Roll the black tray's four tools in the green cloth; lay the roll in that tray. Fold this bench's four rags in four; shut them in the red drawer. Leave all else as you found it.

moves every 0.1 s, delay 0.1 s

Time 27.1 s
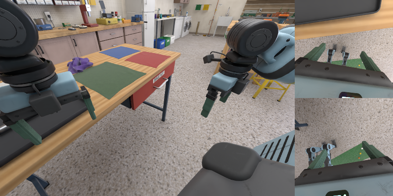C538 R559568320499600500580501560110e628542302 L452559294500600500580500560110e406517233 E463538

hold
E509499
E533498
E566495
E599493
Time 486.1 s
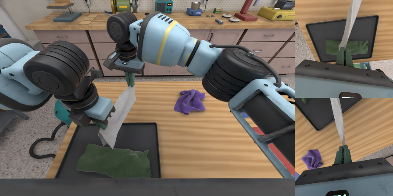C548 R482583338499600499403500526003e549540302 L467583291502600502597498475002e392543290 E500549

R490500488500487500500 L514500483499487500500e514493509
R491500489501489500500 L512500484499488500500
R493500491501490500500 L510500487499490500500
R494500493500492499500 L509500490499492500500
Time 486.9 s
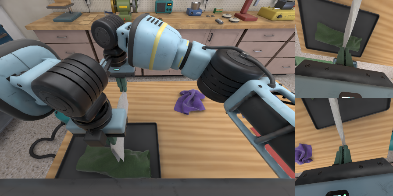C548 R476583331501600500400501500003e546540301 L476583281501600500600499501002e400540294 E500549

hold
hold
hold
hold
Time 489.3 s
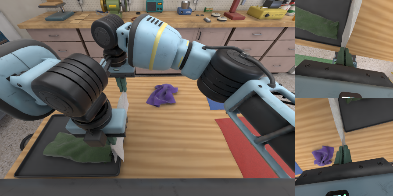C548 R476583331500600500400500500003e545540301 L475583281501600500600499501002e400541295 E500549

hold
hold
hold
hold
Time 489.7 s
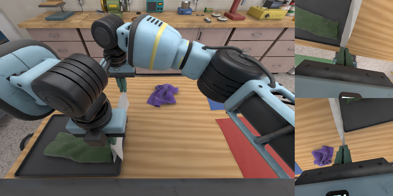C548 R476583331501600500400501500003e546540301 L475583281501600500600499501002e400541294 E500549

hold
hold
hold
hold
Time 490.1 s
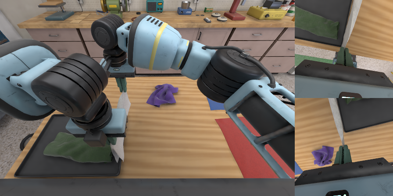C548 R476583331501600500400501500003e546540301 L475583281501600500600499501002e400541294 E500549

hold
hold
hold
hold
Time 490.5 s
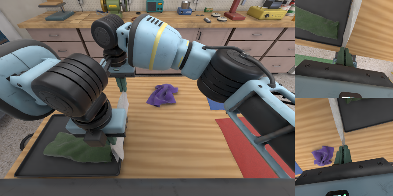C548 R476583331501600500400501500003e546540301 L475583281501600500600499501002e400541294 E500549

hold
hold
hold
hold
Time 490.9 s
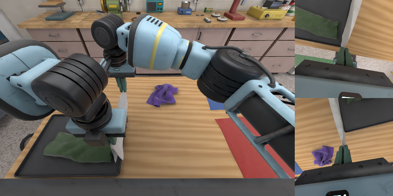C548 R476583331501600500400501500003e546540301 L475583281501600500600499501002e400541294 E500549

hold
hold
hold
hold
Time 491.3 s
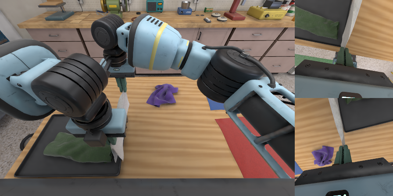C548 R476583331501600500400501500003e546540301 L475583281501600500600499501002e400541294 E500549

hold
hold
hold
hold
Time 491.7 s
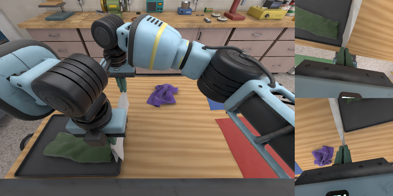C548 R476583331501600500400501500003e546540301 L475583281501600500600499501002e400541294 E500549

hold
hold
hold
R500501500 L500501500
R501505500 L501504500
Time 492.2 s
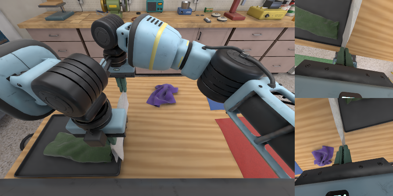C548 R476583331501600500400501500003e546540301 L475583281501600500600499501002e400541294 E500549

R502509499 L502509499
R504514499 L504514499500501500500
R505517500 L505517499500501501500
R506518500500500502500 L507518499500501502500
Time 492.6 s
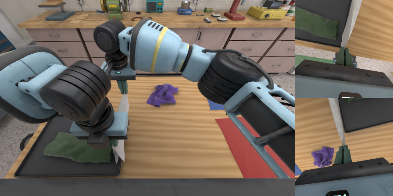C548 R477587331501600500400501500003e548544302 L477587280501600500600499500002e402544295 E500549

R508518500500501504500 L509518499500500504500
R512518500500500508500 L511518500500500507500
R515517501500500510500 L514517500500500510500
R517515501500500510500 L517514500500500510500e537493512
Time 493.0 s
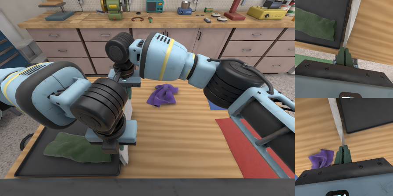C548 R481595331492600500400492500003e559551303 L481595280493600500600507499002e413547299 E500549

R518513500500500508500 L518513500500500508500e537486509
R518513500501500507500 L518512500500500506500e533492507
R517513500500500507500 L517513499500500506500
R518515500500500507500 L517514499500500507500
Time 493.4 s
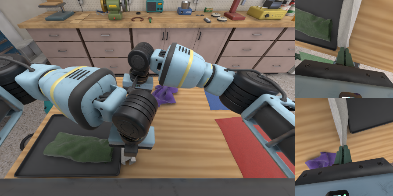C548 R489602330479598500402479500003e572557302 L489601280479598500598521499002e427544303 E500549

R518513501500500507500e528510494 L517514500501500507500
R517515500500500506500 L517515500500500507500e532498501
R516515500500500507500 L516514500500500507500e533491500
R517516500500500507500 L516514500500500507500e532496499
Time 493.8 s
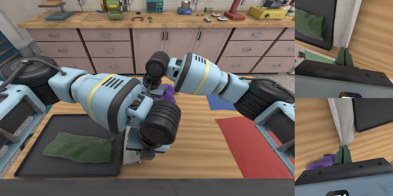C548 R497608331469595500405469500003e584563298 L497608280468595500595532499002e441544303 E500549

R518515500500500508500 L517514500500500507500e532504497
R518514500500500509500 L518514500500500508500
R519515500500500509500 L519514500500500509500
R518515500500500508500 L518514499500500508500
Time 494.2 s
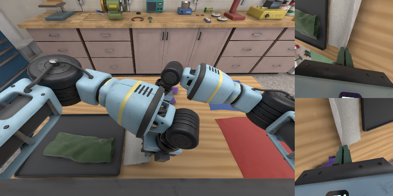C548 R503613331459591500409459500003e595569293 L503613280459591500591541500002e456547301 E500549

R516512500500500506500 L516512500501500506500
R514511499 L514511500
R513510500 L512510500
R510508500 L510508500
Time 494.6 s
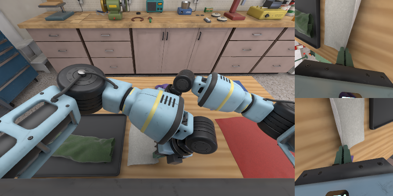C548 R510619331452588500412452500003e602573288 L510618280452588500588548500002e465550299 E500549

R508506500 L507506500
L504503500
R501501500
L500500500
